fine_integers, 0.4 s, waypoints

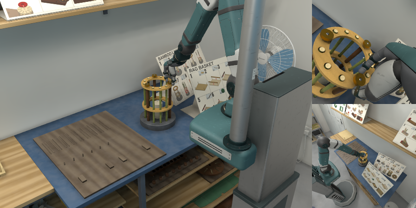R 521 -70 1096, 0 0 -100, 98 -19 0, 17, tips 13 25 125, 20 69 126, 7 45 69. Base. Camera -541 906 1764, 67 -56 -48, -65 -76 -2
52140,-7032,109598,-24175,-20031,-20,1650,1260,2546,12469,1963,6883,12589,689,4508,6926,0,0,0

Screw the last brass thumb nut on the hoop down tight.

52153,-7035,109608,-24180,-20030,-20,0,594,4020,12377,2654,5365,12340,687,4504,6890,0,0,2
